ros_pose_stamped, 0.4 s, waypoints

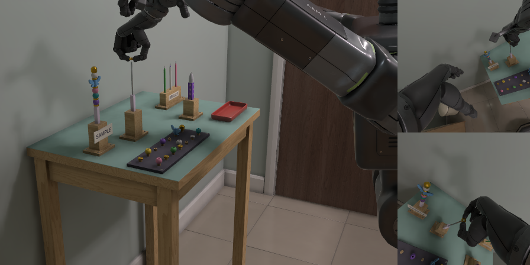R 666 -199 203, 0 0 -100, 99 -17 0, 2, tips 17 33 107, 19 57 108, 6 45 67, -10 42 59, -22 40 54. L 501 54 377, 0 0 -100, -100 0 0, 96, tips 15 12 123, 21 -106 124, 4 -106 125, -13 -107 122, -28 -104 102. Camera 155 1012 507, 24 -90 -36, -96 -26 1
right_pose: {position: {x: 0.6663, y: -0.1992, z: 0.2030}, orientation: {x: -0.764, y: -0.645, z: 0.001, w: 0.001}}
right_gripper: {position: 0.0024}
right_thumb: {thumb_x: 0.0171, thumb_y: 0.0333, thumb_z: 0.1068}
right_index: {index_x: 0.0190, index_y: 0.0569, index_z: 0.1077}
right_middle: {middle_x: 0.0064, middle_y: 0.0446, middle_z: 0.0666}
right_ring: {ring_x: -0.0096, ring_y: 0.0416, ring_z: 0.0592}
right_little: {little_x: -0.0215, little_y: 0.0402, little_z: 0.0537}
left_pose: {position: {x: 0.5015, y: 0.0537, z: 0.3767}, orientation: {x: 0.708, y: -0.707, z: -0.001, w: 0.001}}
left_gripper: {position: 0.0960}
left_thumb: {thumb_x: 0.0150, thumb_y: 0.0120, thumb_z: 0.1231}
left_index: {index_x: 0.0211, index_y: -0.1056, index_z: 0.1242}
left_middle: {middle_x: 0.0040, middle_y: -0.1062, middle_z: 0.1253}
left_ring: {ring_x: -0.0125, ring_y: -0.1069, ring_z: 0.1215}
left_little: {little_x: -0.0281, little_y: -0.1044, little_z: 0.1022}

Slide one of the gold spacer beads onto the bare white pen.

right_pose: {position: {x: 0.6658, y: -0.1993, z: 0.1966}, orientation: {x: -0.764, y: -0.645, z: 0.001, w: 0.001}}
right_gripper: {position: 0.0010}
right_thumb: {thumb_x: 0.0170, thumb_y: 0.0349, thumb_z: 0.1060}
right_index: {index_x: 0.0195, index_y: 0.0535, index_z: 0.1059}
right_ring: {ring_x: -0.0097, ring_y: 0.0410, ring_z: 0.0598}
right_little: {little_x: -0.0210, little_y: 0.0400, little_z: 0.0544}
left_pose: {position: {x: 0.5016, y: 0.0535, z: 0.3768}, orientation: {x: 0.708, y: -0.707, z: -0.001, w: 0.001}}
